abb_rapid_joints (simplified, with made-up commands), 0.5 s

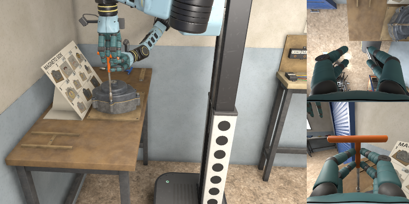R joints 27 39 -80 104 67 20 59, 411 63 1104, 52 86 2, 86 -52 1, 6, tips 18 -11 130, 19 11 131, -19 11 130, -19 -11 131. L joints 71 88 -62 132 -84 97 -46, 344 320 1233, 0 -1 -100, 0 -100 1, 44, tips 19 31 131, 19 -30 131, -19 -31 131, -19 30 131. Torso joints 924. Base. Camera 155 1162 1520, 5 -88 -47, -100 -6 0
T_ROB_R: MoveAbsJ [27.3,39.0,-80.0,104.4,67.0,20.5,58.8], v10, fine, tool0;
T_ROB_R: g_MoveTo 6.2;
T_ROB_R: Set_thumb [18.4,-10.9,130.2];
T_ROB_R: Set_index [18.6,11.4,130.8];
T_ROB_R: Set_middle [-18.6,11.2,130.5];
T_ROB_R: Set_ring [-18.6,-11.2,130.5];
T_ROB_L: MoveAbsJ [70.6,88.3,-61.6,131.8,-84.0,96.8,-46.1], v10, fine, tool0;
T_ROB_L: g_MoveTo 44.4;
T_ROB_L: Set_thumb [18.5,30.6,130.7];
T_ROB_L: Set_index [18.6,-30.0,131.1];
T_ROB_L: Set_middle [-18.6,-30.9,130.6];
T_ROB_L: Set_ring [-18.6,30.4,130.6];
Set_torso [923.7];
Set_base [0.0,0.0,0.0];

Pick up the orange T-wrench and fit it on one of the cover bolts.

T_ROB_R: MoveAbsJ [26.6,39.2,-78.8,105.5,68.1,19.2,57.5], v10, fine, tool0;
T_ROB_R: g_MoveTo 0.0;
T_ROB_R: Set_thumb [18.3,4.7,122.7];
T_ROB_R: Set_index [18.6,-12.5,118.5];
T_ROB_R: Set_middle [-18.6,-14.7,115.5];
T_ROB_R: Set_ring [-18.6,13.6,116.9];
T_ROB_L: MoveAbsJ [70.7,88.5,-61.6,132.0,-83.9,96.8,-46.1], v10, fine, tool0;
T_ROB_L: g_MoveTo 44.6;
T_ROB_L: Set_thumb [18.5,30.5,130.7];
T_ROB_L: Set_index [18.6,-29.7,130.7];
T_ROB_L: Set_middle [-18.6,-30.6,130.5];
T_ROB_L: Set_ring [-18.6,30.1,130.6];
Set_base [0.1,0.0,0.0];
